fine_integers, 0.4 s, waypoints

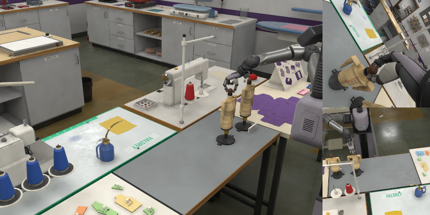R 535 -122 1077, 1 0 -100, 97 23 1, 22, tips 12 21 104, 20 55 106, 5 55 105, -8 34 55. Base. Camera -314 1421 1795, 59 -68 -43, -75 -66 0
53475,-12172,107740,19386,24627,29,2175,1235,2087,10438,1979,5538,10555,495,5505,10543,-816,3352,5497,0,0,0

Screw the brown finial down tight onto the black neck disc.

53427,-12126,107647,26026,17579,11,329,1517,4271,9751,1837,4366,10139,499,4543,10083,-816,3352,5197,-1,-2,-3
